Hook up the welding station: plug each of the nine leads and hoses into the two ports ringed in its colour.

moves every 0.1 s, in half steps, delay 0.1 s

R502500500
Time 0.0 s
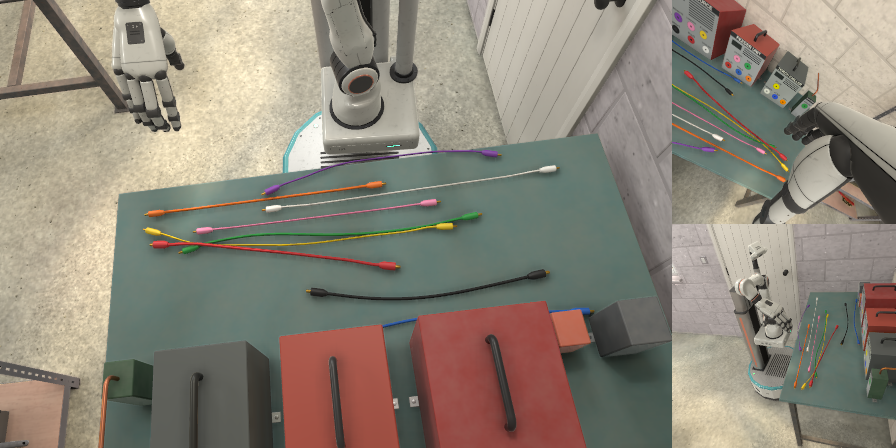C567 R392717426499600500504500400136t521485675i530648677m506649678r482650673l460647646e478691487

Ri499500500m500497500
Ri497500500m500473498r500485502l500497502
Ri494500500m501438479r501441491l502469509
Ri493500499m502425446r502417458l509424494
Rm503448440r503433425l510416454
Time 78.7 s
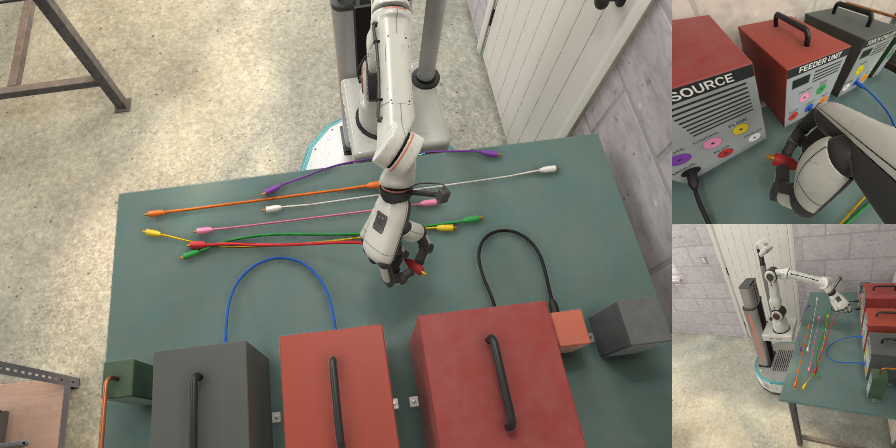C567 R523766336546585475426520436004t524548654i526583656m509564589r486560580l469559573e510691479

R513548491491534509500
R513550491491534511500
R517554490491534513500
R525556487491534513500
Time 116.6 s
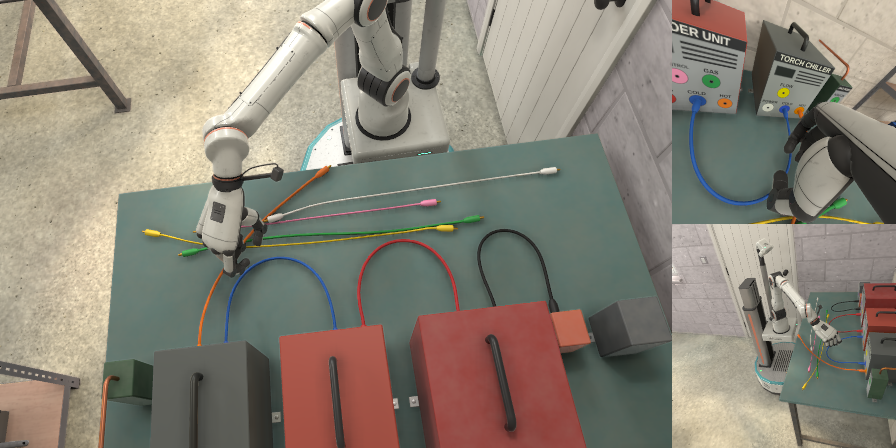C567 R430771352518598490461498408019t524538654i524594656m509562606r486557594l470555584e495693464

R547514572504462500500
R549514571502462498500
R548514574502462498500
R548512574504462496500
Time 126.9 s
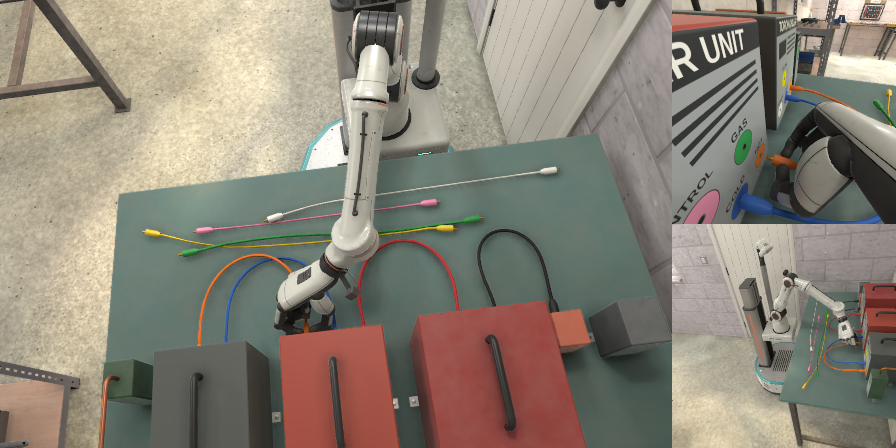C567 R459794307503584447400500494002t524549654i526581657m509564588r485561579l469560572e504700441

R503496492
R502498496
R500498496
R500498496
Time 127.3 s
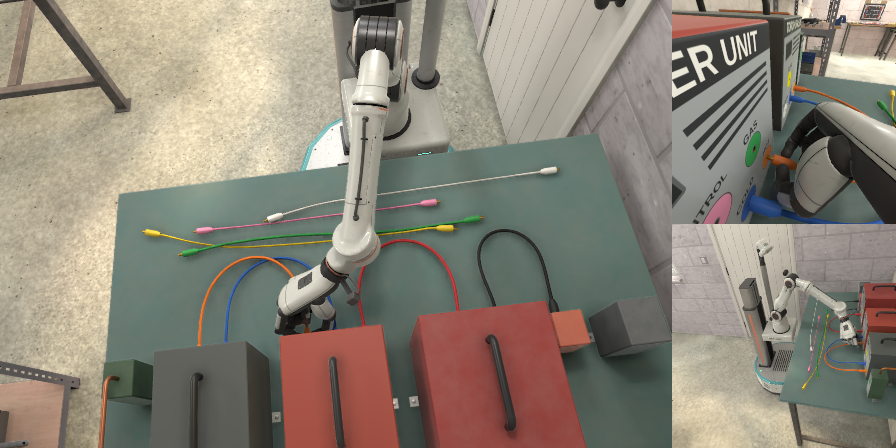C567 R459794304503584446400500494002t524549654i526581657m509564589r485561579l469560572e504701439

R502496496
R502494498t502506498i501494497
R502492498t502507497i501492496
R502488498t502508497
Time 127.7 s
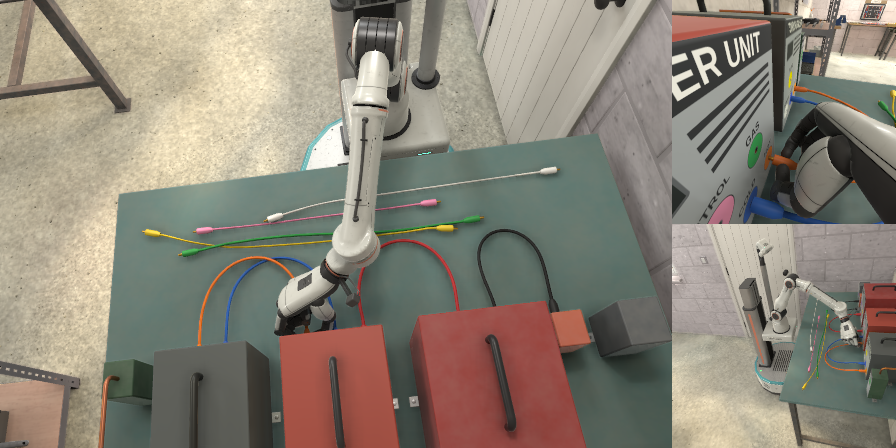C567 R459793304503584446400500494002t524549654i526581657m509564589r485561579l469560572e504701439

R502488496t502510496i502490495
R502490498t502511496i502489495
Ri502488494
R502494500t502511495
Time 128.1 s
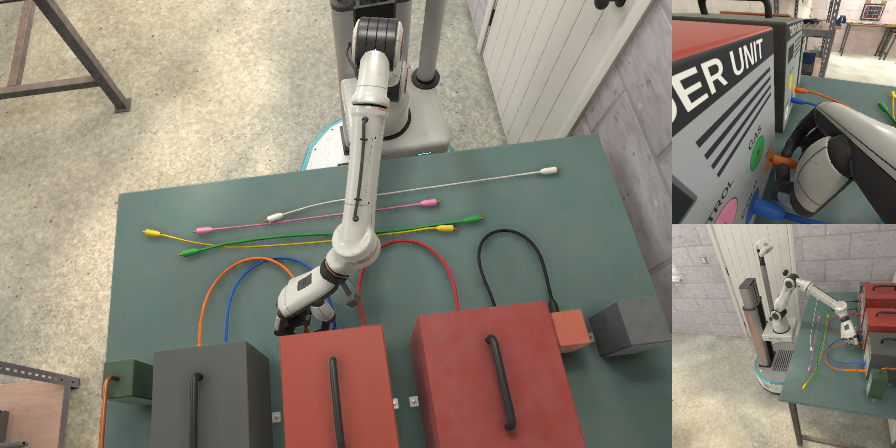C567 R459792304503584446400500494001t524550654i526581657m509564589r485561579l469560572e504701439

hold
Rt503513494i503486492
R504494496498500500500t503516493i503484491
R503494490
R505494487t503517493i503483491
R505494485
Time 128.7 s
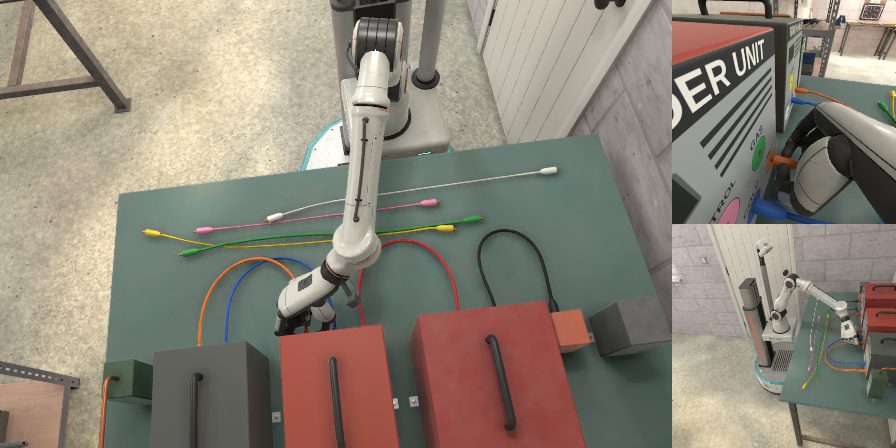C567 R460792303503584446400500494001t524551654i526581657m509564589r485561579l469560572e504701438

R506496483
R506496483
hold
hold
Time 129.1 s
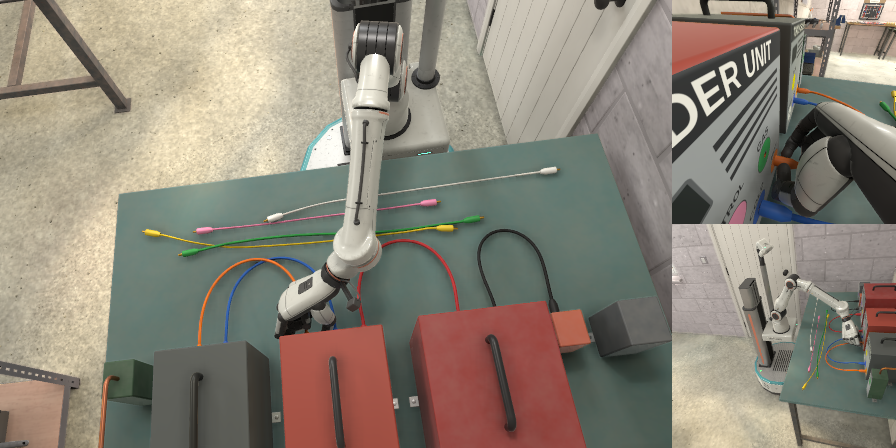C567 R460792302503584446400500495000t523551654i526581657m509564589r485561579l469560572e504702437

R503494494
R502496498
R502496502
R501496506
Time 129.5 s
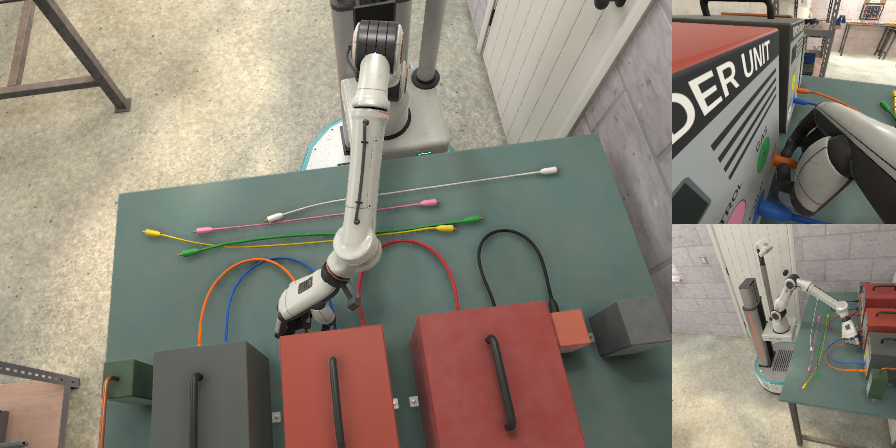C567 R460792302503584446400500495000t523551654i526581657m509564589r485561579l469560572e504702437

hold
Rt502516491
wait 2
R500494504500500500500t501508496i502491495
Rt500500501i500499500
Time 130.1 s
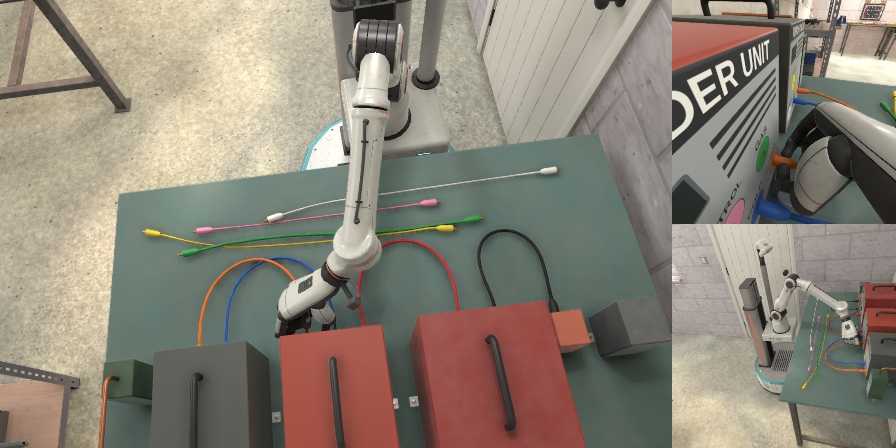C567 R460792302503584446400500494000t524551655i526581657m509564589r485561579l469560572e504702438

Rt500499500i500501500
Rt500499500i500501500
Rt500498499i500501499
R500498502t500498499i500502499
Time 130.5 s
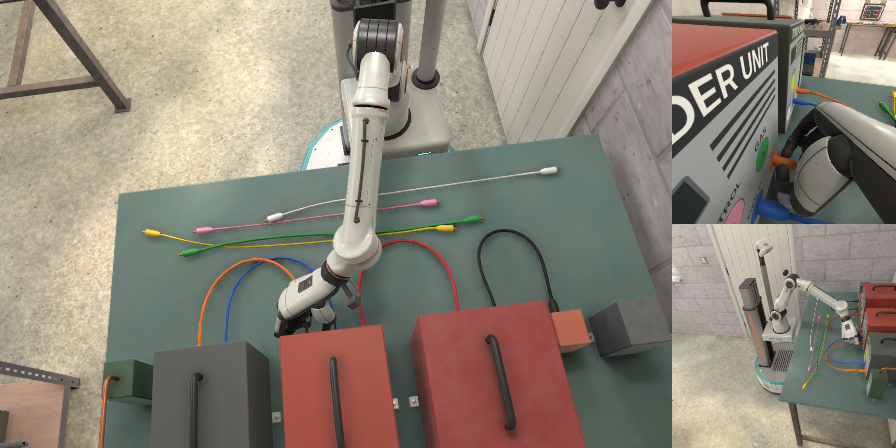C567 R460792302503584446400500494004t524548655i525584658m509564589r485561579l469560572e504701438

Rt500493500i499508499m500498506r500498505l501498505
Rt500495500i499507499m500499508l500498504
Ri499504500m500500508r500497509l501497508
R502496502t500498500i500499500m499500508r500499506l500500505
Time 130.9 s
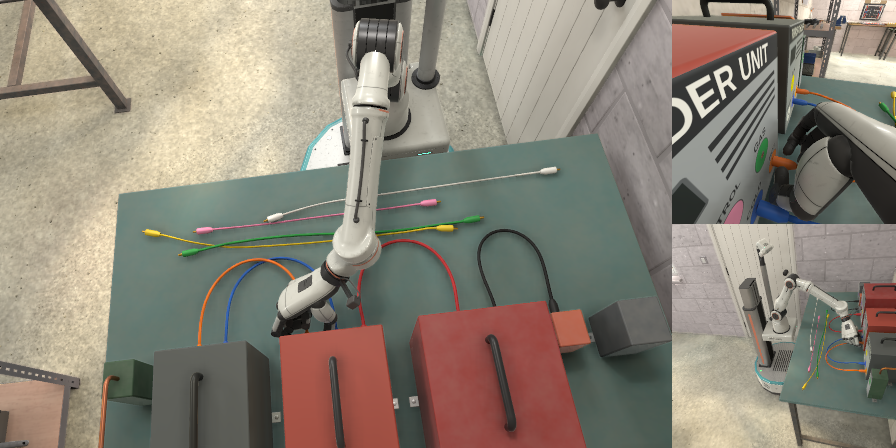C567 R460792302503584446400500494011t524544654i524591657m509563597r486559586l469557577e504701438

R499484510t500492502i499504500m499499507r500500505l500501504
R494466521502498500500t500491502m500499505r500500503l501500502
R475448535504494502500t500495500i500503500m500500503r500500503l501500502
R456438545506486501500t500500499l501499502
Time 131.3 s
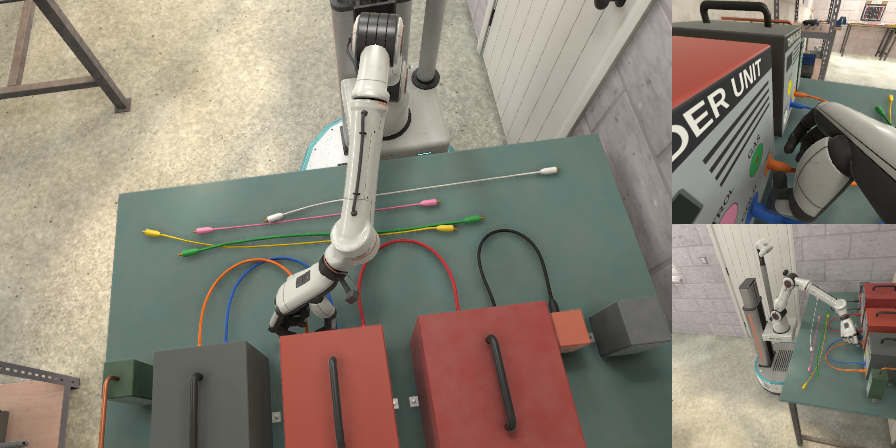C567 R459787305503585447400500493020t524537656i524594657m509562604r486558591l469557582e504700441

R441438552510482501500t500502499m500500501r500499502
R433438555512480501500
R430442559512476501500r500499501l501499501
R428444563512474503500
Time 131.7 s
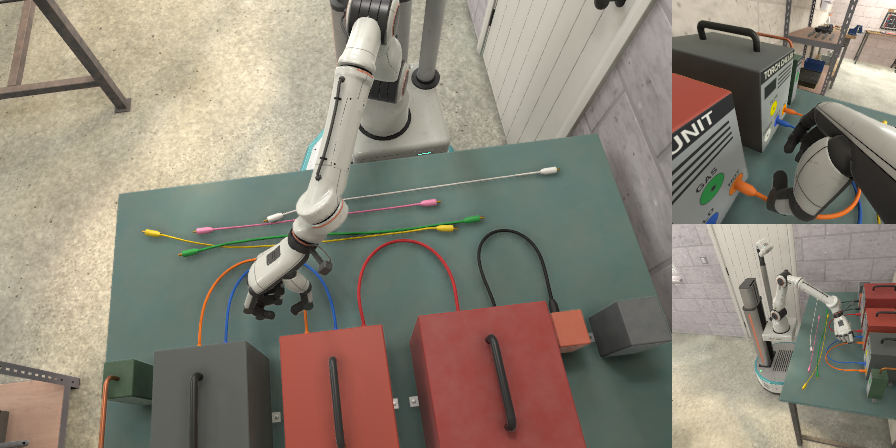C567 R446774317509588454402499479019t524538655i524595657m509562605r486557593l469556583e502696452

R435454571510474503500
R443462578508474503500l500500501
R455476573504476504500
R470484557502482502500
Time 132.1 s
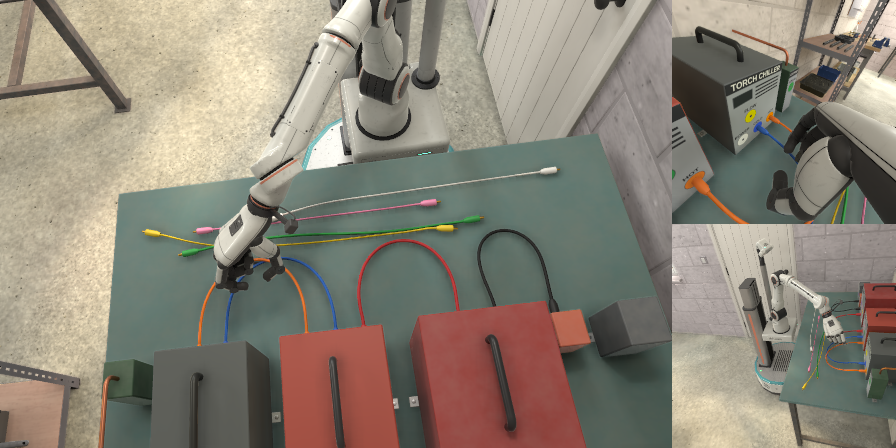C567 R432765333515592463408499460018t524538655i524595657m509562605r486557594l470556584e501693462

R479492548502486502500
R479492548502486502500
R479494550502484502500
R481494550502484500500
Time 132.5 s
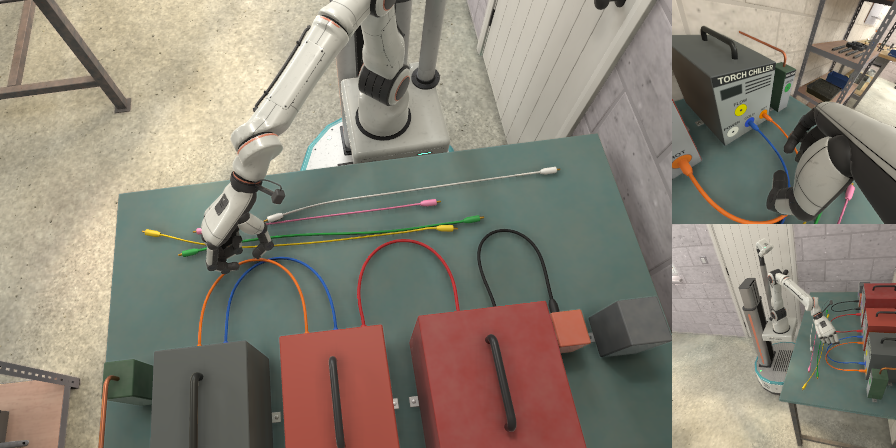C567 R427764344518592466414499450018t524538655i524595657m509562605r486557594l469556585e502692469

R483496552502486500500
R483496552502486500500
R480498566502482500500
R475500589502474500500
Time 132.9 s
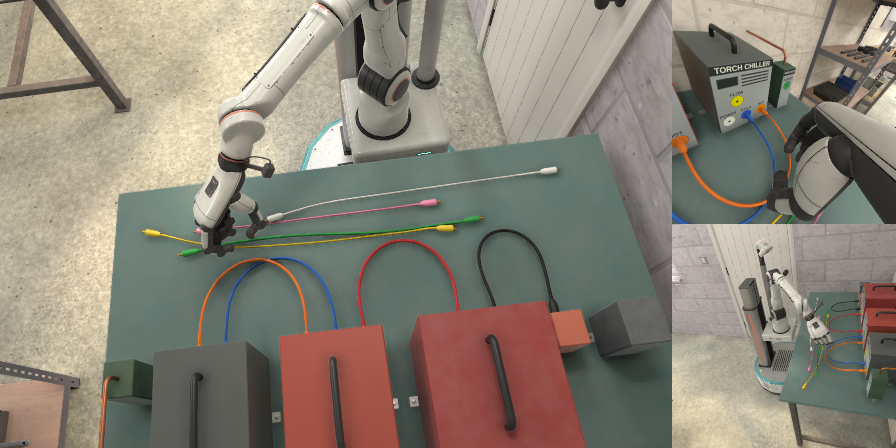C567 R423763356522593469420499440018t524538655i524595657m509562605r486557594l469556585e503691473

R474502603500470500500
R474504605500470500500
R476506605500470498500
R476508605500470498500
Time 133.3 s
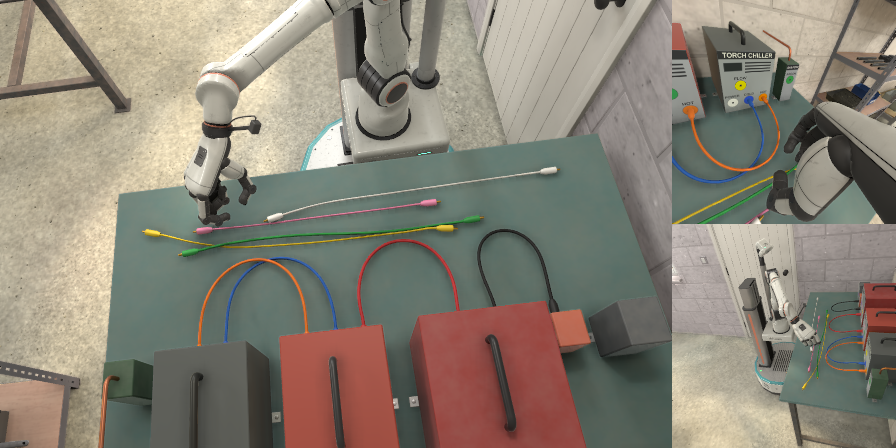C567 R417764381528593475437498423018t524538655i524595657m509562605r486557594l469556585e505691477

R476508605502470498500
R478508605502470498500
R478508605502470498500
R477510607504470498500
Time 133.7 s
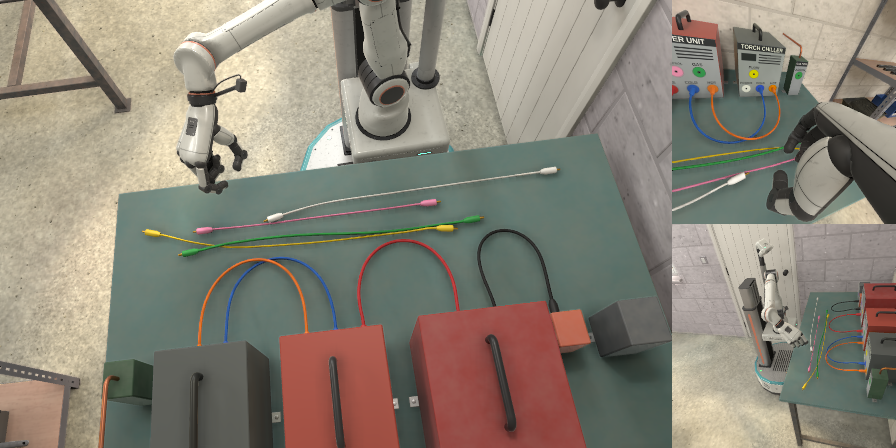C567 R413765401532593480452497412018t524538655i524595657m509562605r486557594l469556585e502691477

R476510605504470496500
R478510605504470496500
R478510605504470496500
R478512605504468498500
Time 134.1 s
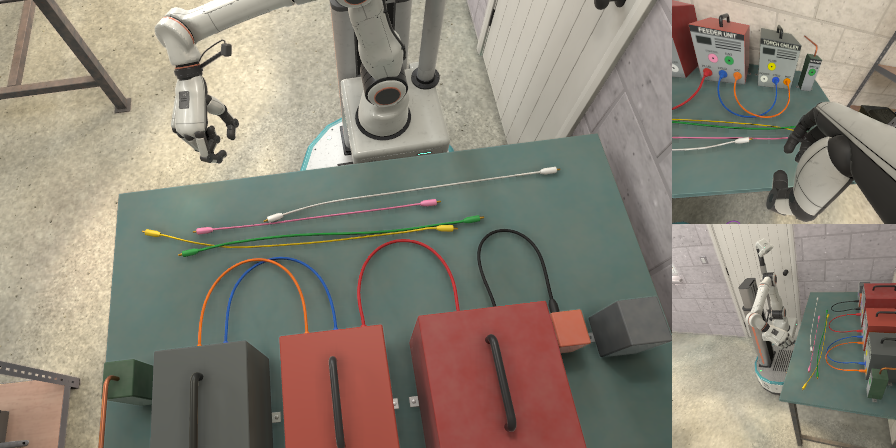C567 R408767427536592488475497403018t524538655i524595657m509562605r486557594l469556585e489693478

R480518604504466498500
R484526604504466496500
R492538599504466496500
R499552591506464495500
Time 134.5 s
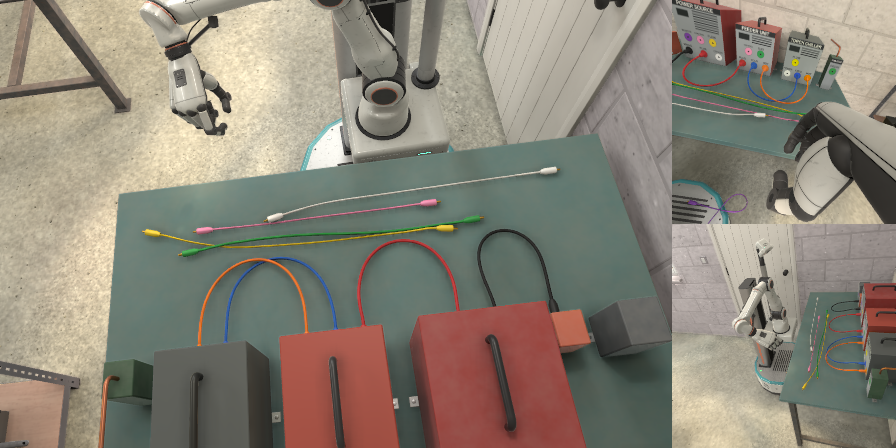C567 R404772448538593496495497400018t524538655i524595657m509562605r486557594l469556585e480696480

R508568580506462495500
R517584565506462495500
R526594544506466497500
R535600527504470498500
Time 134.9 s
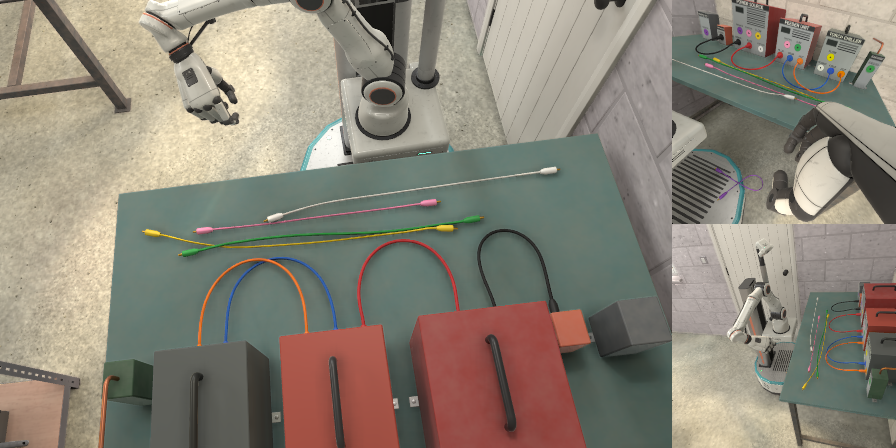C567 R406787464539592507522498402018t524538655i524595657m509562605r486557594l469556585e469700483

R541600512504474500500
R542600502504476500500
R543598492502478500500
R545598485500482500500
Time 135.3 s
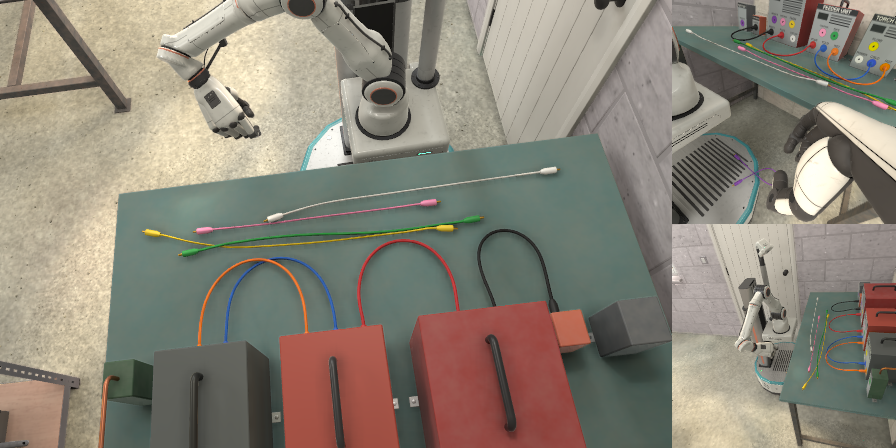C567 R415810467537591516540500408018t524538655i524595657m509562605r486557594l469556585e464703482

R545596483500482502500
R545596485500482502500
R543594486500484502500
R545596485500484502500
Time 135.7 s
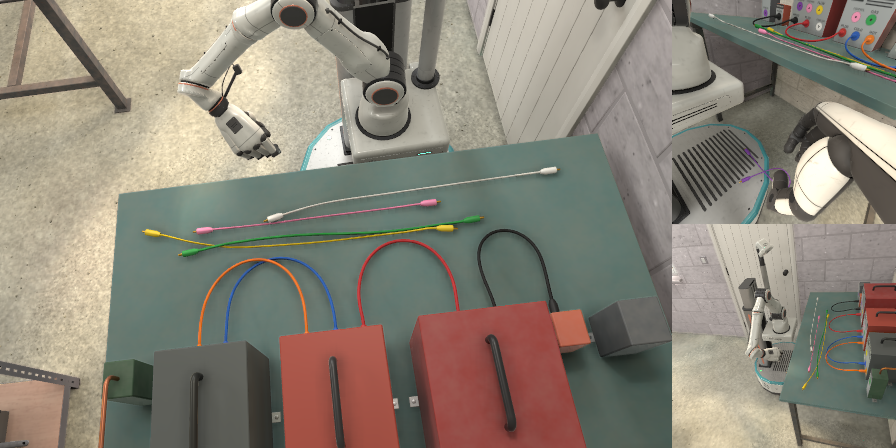C567 R425834463535591522554500416018t524538655i524595657m509562605r486557594l469556585e456709478

R545594485498482502500
R545594485498482502500
R543592486498484502500
R543596486498482502500
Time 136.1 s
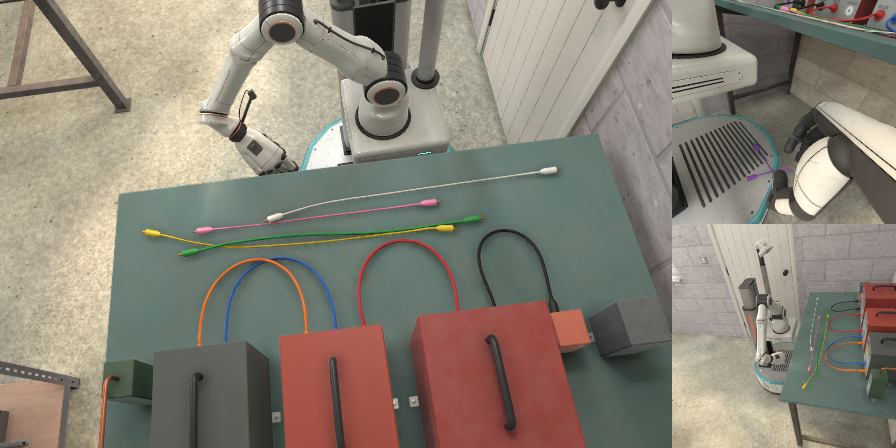C567 R433853461533591527563500422018t524538655i524595657m509562605r486557594l469556585e450714474

R545596485498482502500
R545594485498484502500
R543594488498486502500
R543594488498488502500
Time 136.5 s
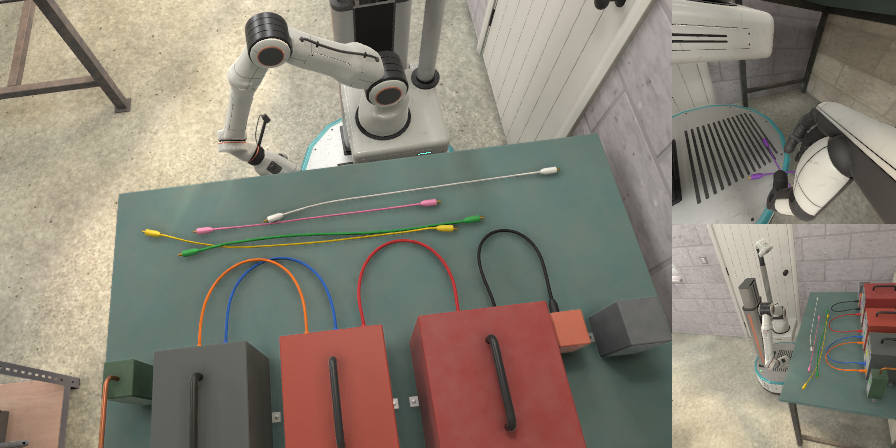C567 R443878457529590531574500432018t524538655i524595657m509562605r486557594l469556585e439728465

R543596490498488502500
R541594490498488504500
R541594490498490504500
R541592492498492502500
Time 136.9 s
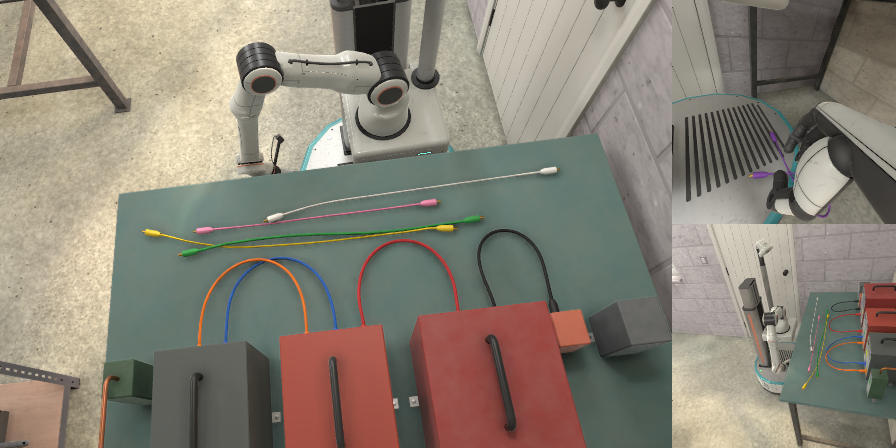C567 R451897455526590534579501439018t524538655i524595657m509562605r486557594l469556585e433740459

R536582496
R530570497
R522550498
R516536498
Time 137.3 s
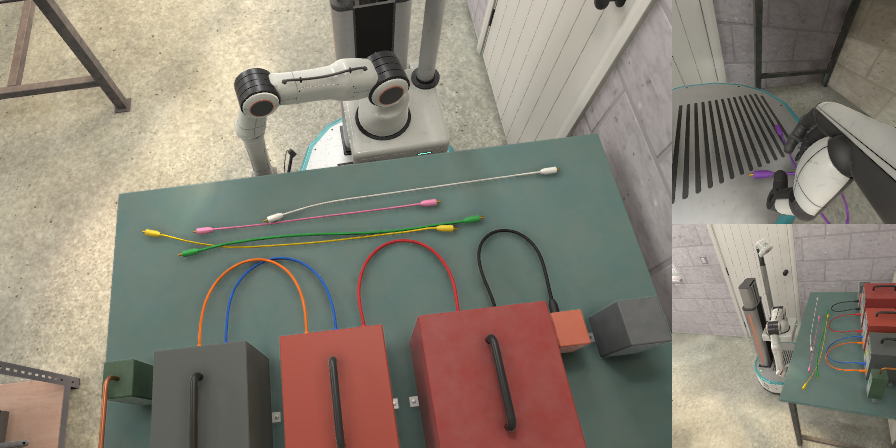C567 R459916454525590535580501441018t524538655i524595657m509562605r486557594l469556585e428758453

R510518499
R504506500
hold
hold
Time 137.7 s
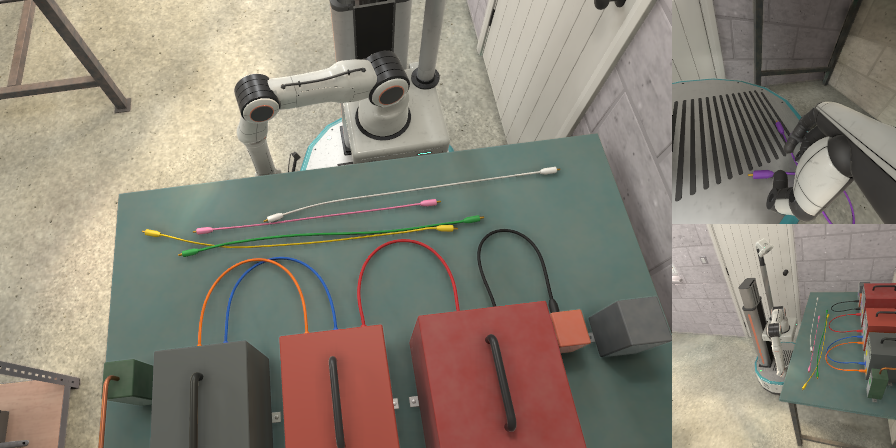C567 R460918454524591534580501440018t524538655i524595657m509562605r486557594l469556585e428760452

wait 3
R502500498
hold
hold
R507514509498494500500
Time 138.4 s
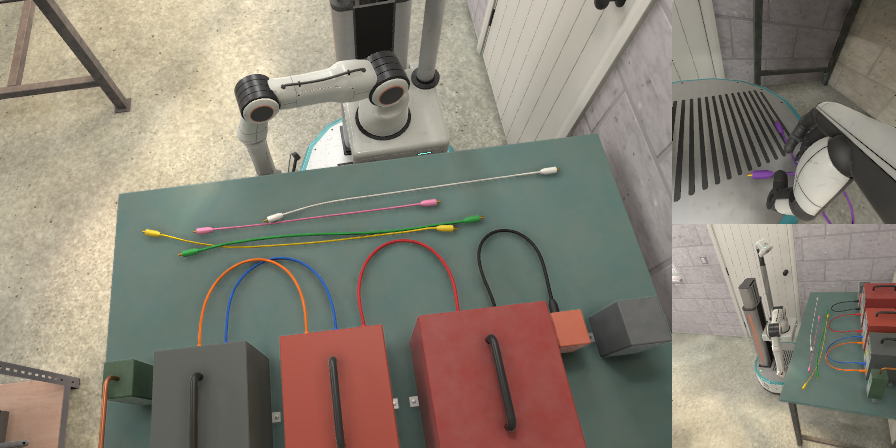C567 R460918454524591534580501440018t524538655i524595657m509562605r486557594l469556585e428760452

R516530519498488502500
R523546528496484502500
R525556530496482502500t500503500i500497500
R521556526496486502500t500508500i501491500
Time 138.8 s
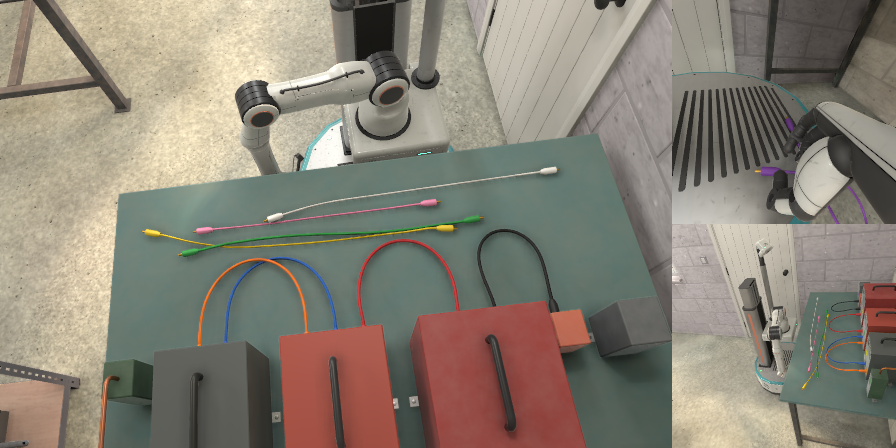C567 R463926458521592534585500448018t524539655i524594657m509562605r486557594l469556585e427765452

R516552519498490502500t500501499i500499499
R507540509498494502500t500504498i500496498m500500498r500501498l501500498
R504528502t500501500i500495500m500500501r500501500l501500500
R500512498t500502501i500496501m500500501r500500501
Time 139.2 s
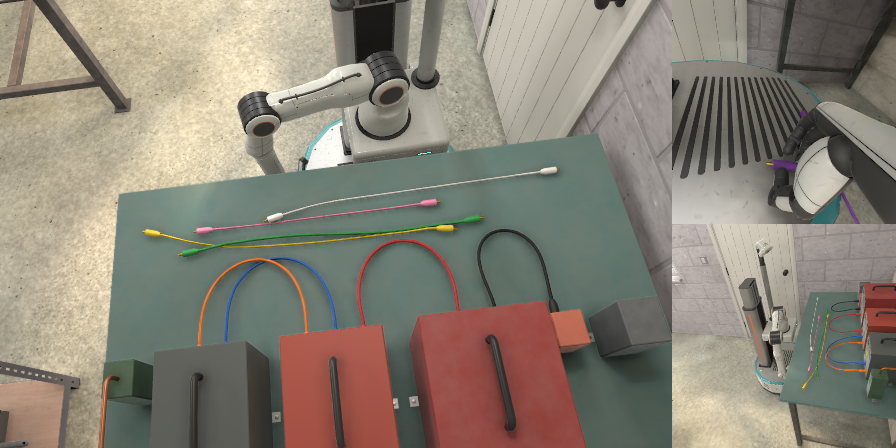C567 R466937462517592534589500454010t524544654i525589656m509562604r486557593l470556584e425776452

Rt500503501i500496501
Rt500504500
R500500500t500504500i501495500
Rt500504500i501494500
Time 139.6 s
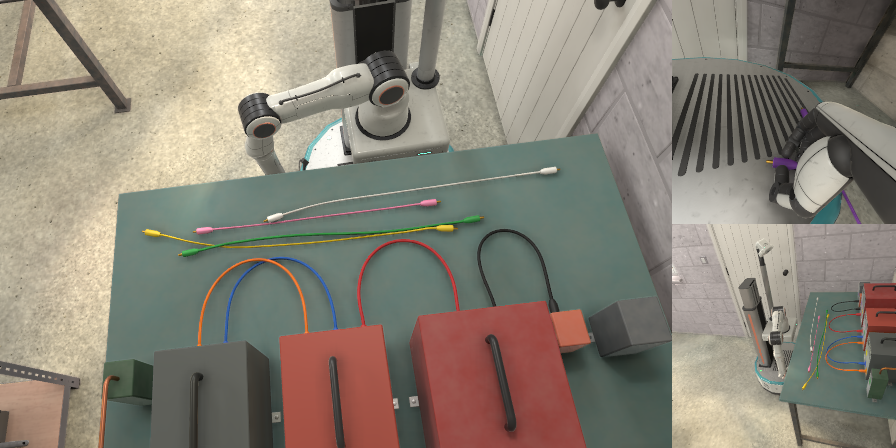C567 R466938461517592534589500454004t524547655i525584657m509561605r486557594l470556585e426778451

Rt500504500i501494500
Rt500500499i500498499
Rt501505497i501495496m500500497r500500497l500500498
Rt501509495i501491494m500499495r500500496l500500496
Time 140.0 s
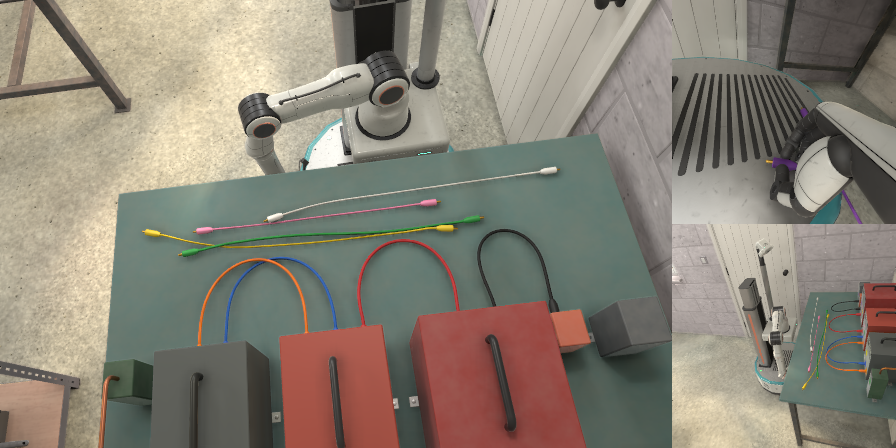C567 R466938462517592534589500454001t524548655i526581657m509562605r486557594l470556585e426778452

Rt501512494i502489494r500500496l501500496
Rt501511495m500500495r500500496l501501496
Rt501510496i502490495m500500495r500500496l501501496
Rt500507497i501493497m500500496r500501496
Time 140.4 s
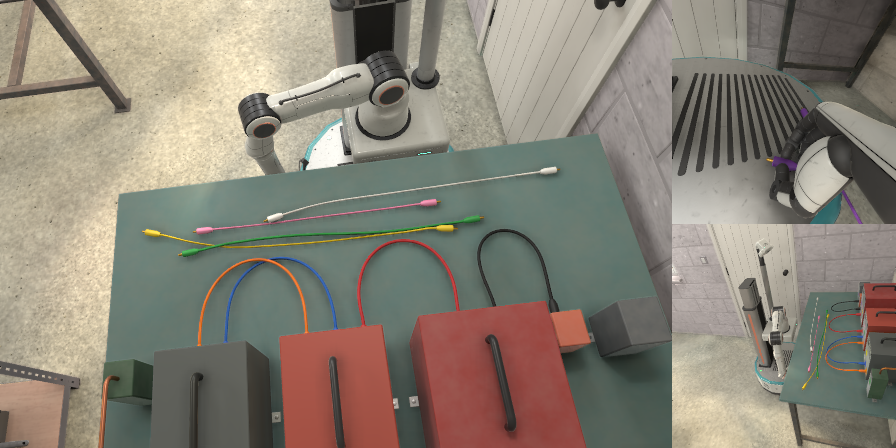C567 R466938462517592534589500454000t525549654i526580656m509561598r486557588l470557579e426778452

Rt500505498i501495498m500500496r500501496l500501497
Rm500500496r500501496l500501497
R500488500t500506498m500500496r500501496l500501497
R500472502i501494497m500501497r499501497l500501497
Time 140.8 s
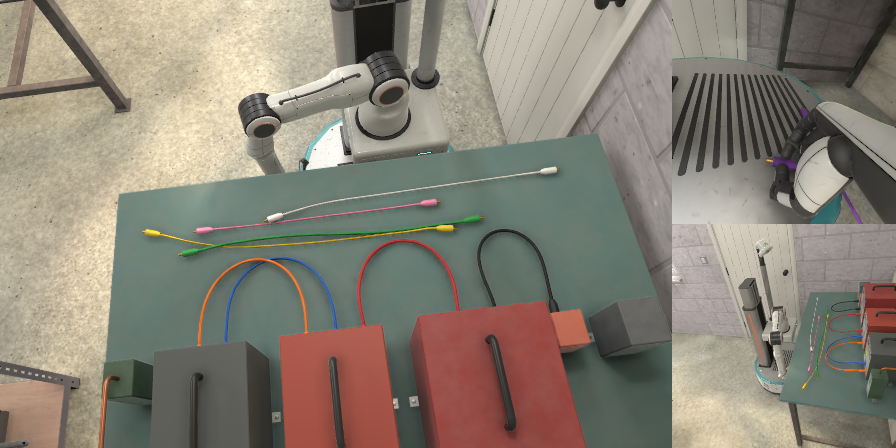C567 R466938462517592534589500454000t525549654i526580657m509561593r486558583l470558575e426778452

R490450505502504500500
R477432508502508500500m500502498r499502498l500501498
R463418510504514498500t500507497i501493497m500502498
R457410512506518497500t500508496i501492496r500502499
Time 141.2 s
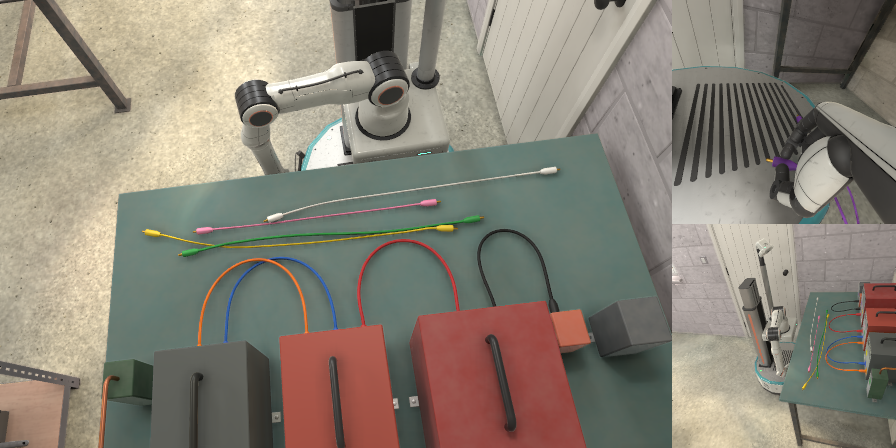C567 R462926463518592534587501450001t525549655i526580657m509563590r486559580l469559572e425768454

R455404511506520497500t501510496i502490495r500502499
R461400508506520495500t501511495i502489494
R466398503506520495500t501512494i502488493
R468396503506520495500t501513494
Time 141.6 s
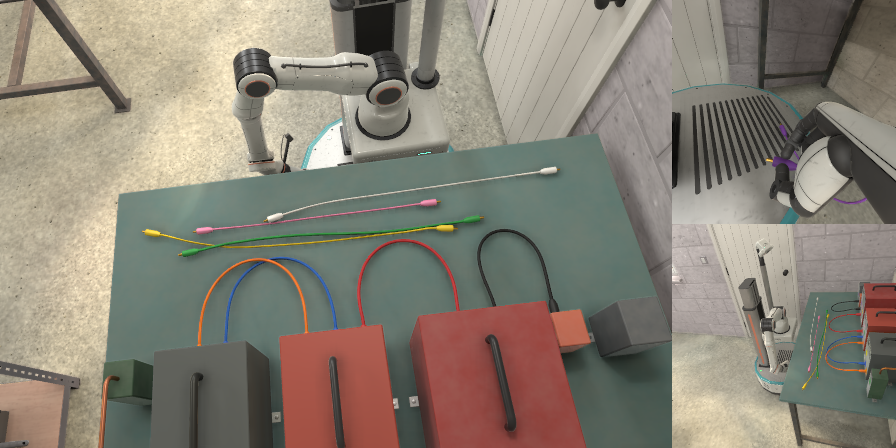C567 R453904465525591533578501438001t525549655i526580657m509564589r486561579l469559572e428749463

R470398503505520493500
R472398501505520493500
R472396499506520495500
R472396501505520493500
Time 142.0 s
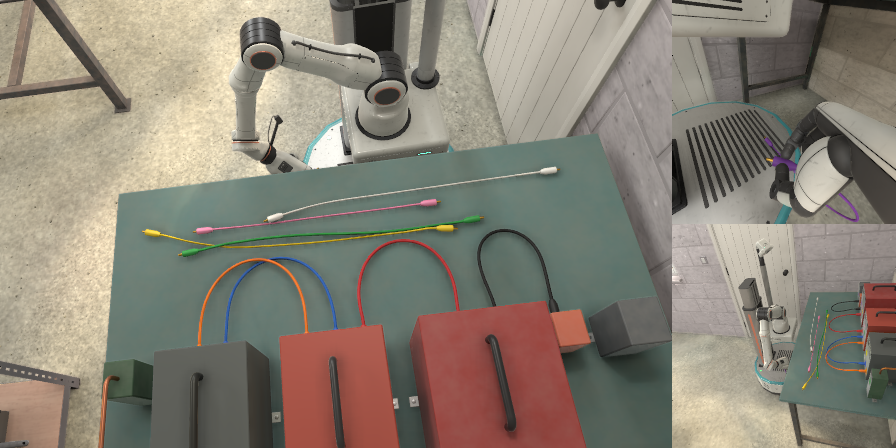C567 R447882465532590530568500427001t525550655i526580657m509564589r486561579l469559572e435732470

R472396501505520493500
R474396499505518493500
R476394496505520493500
R476396496505520493500
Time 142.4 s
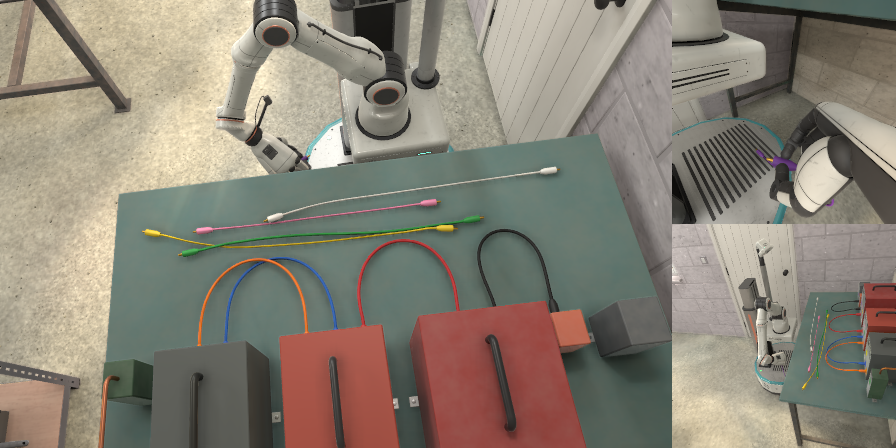C567 R442858465539588527557500418001t525550655i526580657m509564589r486561579l469559572e446718475

R475394494503520494500
R475394492503520492500
R477396490503520492500
R479394488503520492500
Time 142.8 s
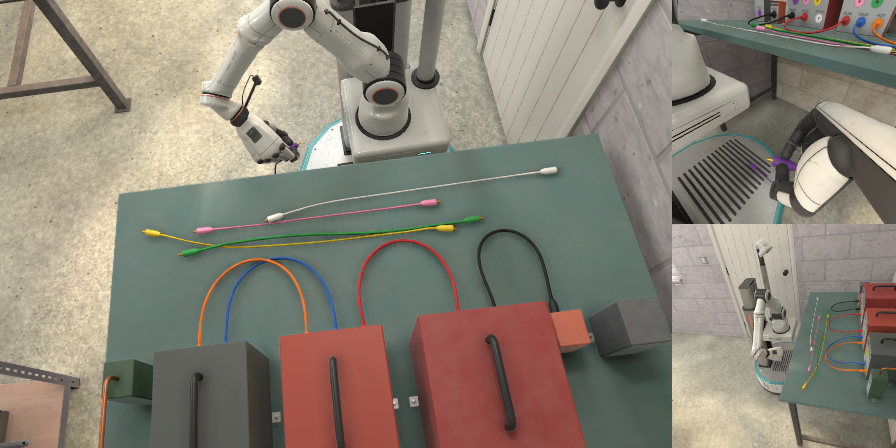C567 R437835463546586522544500410001t525550655i526580657m509564589r486561579l469559572e457708478

R479394486503520492500
R478394484503522492500
R480396484503520492500
R482396482503520490500
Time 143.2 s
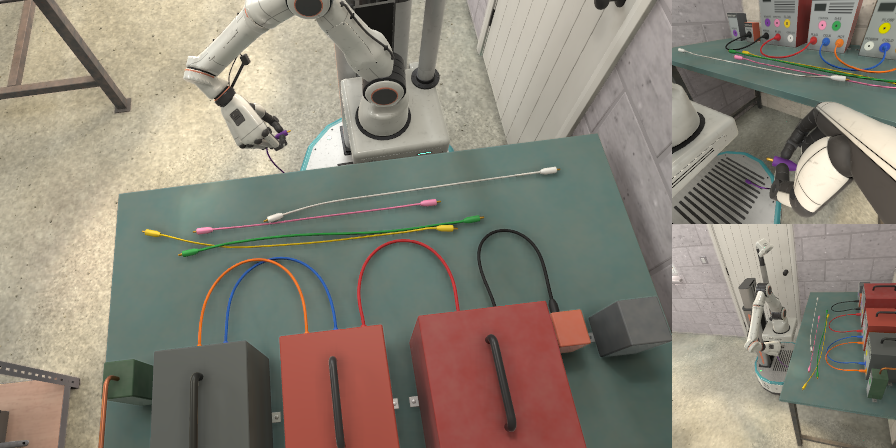C567 R433812460552584516529500404001t525550655i526580657m509564589r486561579l469559572e468701480

R482396480503522490500
R484394478501522492500
R486394477501520492500
R485396475501520490500
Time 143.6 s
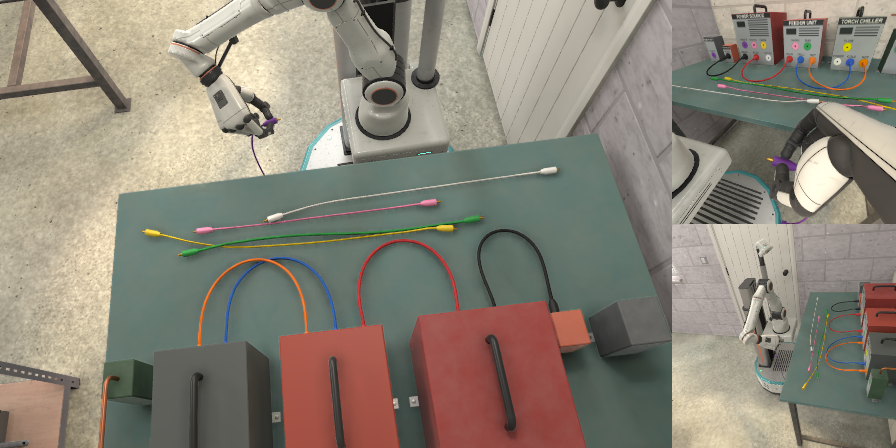C567 R430789455558581508514500401001t525550655i526580657m509564589r486561579l469559572e476697480

R483396474501522490500
R485396473499522492500
R487396473499520492500
R487394471499520492500
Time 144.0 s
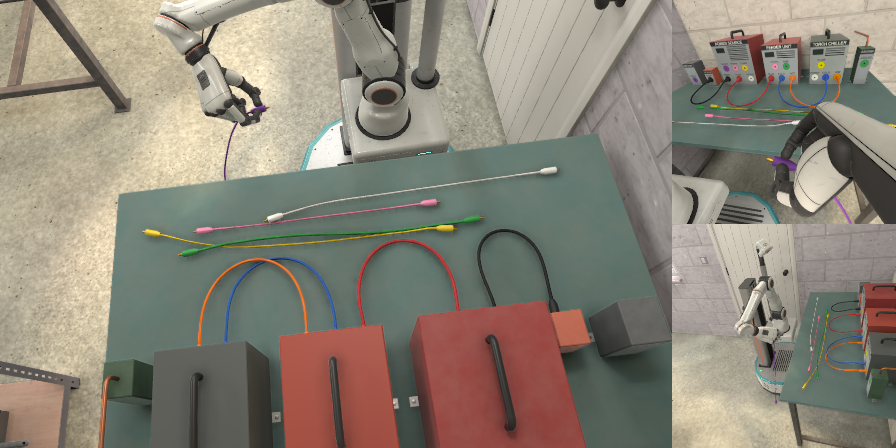C567 R427767449563578499498500400001t525550655i526580657m509564589r486561579l469559572e482695481

R485396471499522490500
R487396473499522490500
R487396473497520492500
R489394471497520492500
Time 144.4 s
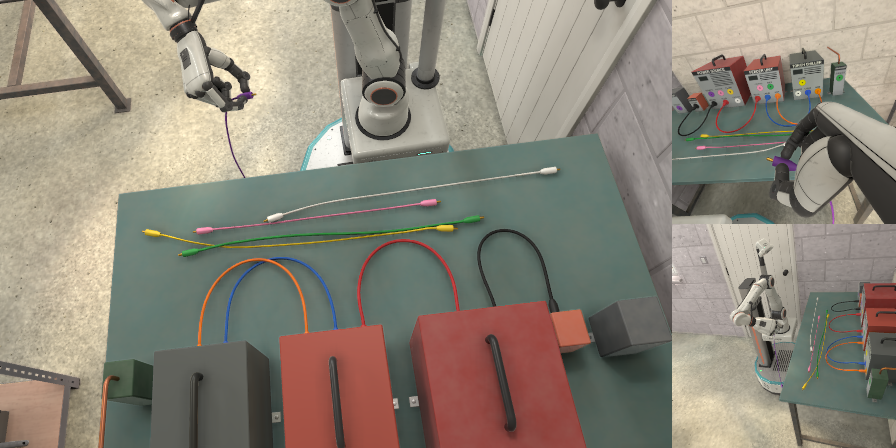C567 R423741442567573487481499402001t525550655i526580657m509564589r486561579l469559572e486694481

R493396469497522492500
R499398466497522494500
R504398463497522494500
R508400461497522494500
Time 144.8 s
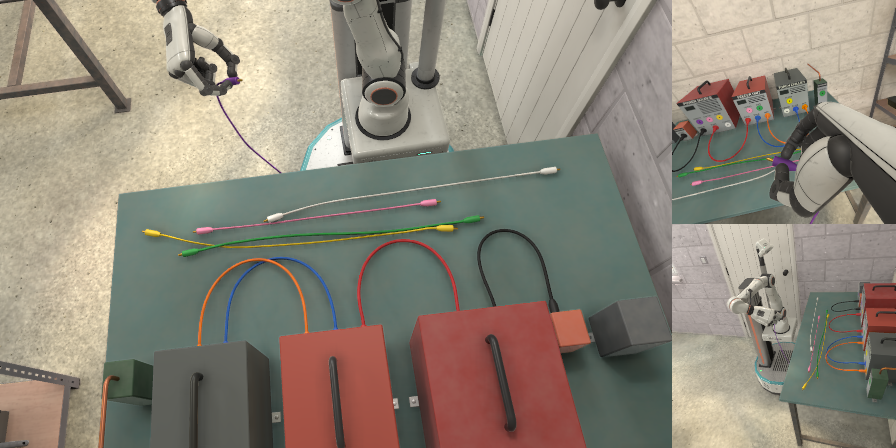C567 R423718434567570475465499406001t525550655i526580657m509564589r486561579l469559572e490693480

R516402458497522494500t500512494i503487493
R523404453495524494500
R529408451496524496500
R535412448498524498500
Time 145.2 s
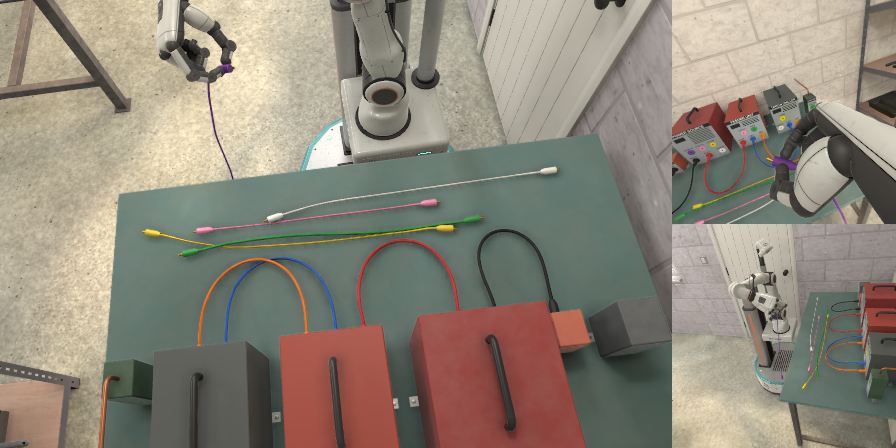C567 R426700425565567464452499412001t525550655i527580657m509564589r486561579l469559572e494692480

R541416446498522498500
R549418443496522498500
R552424440496522498500
R558430438498522498500
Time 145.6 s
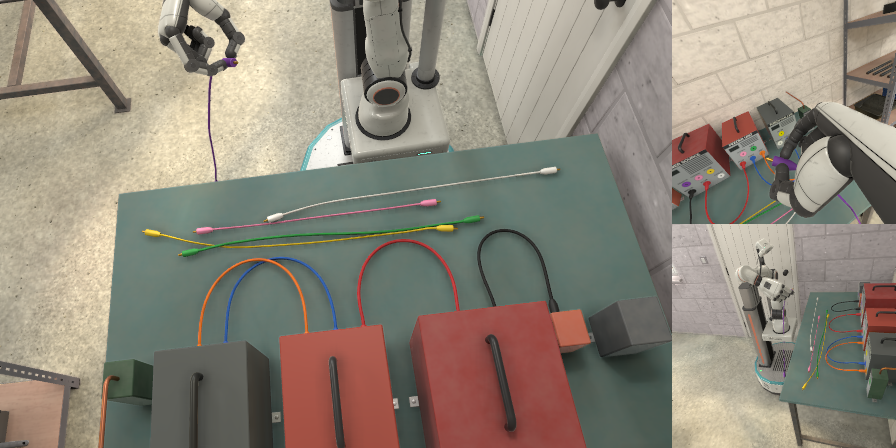C567 R435682413560566454439499421001t525550655i527580657m509564589r486561579l469559572e504691480

R562434438498522500500
R566438437498522500500
R568442437498522500500
R570444435498520500500
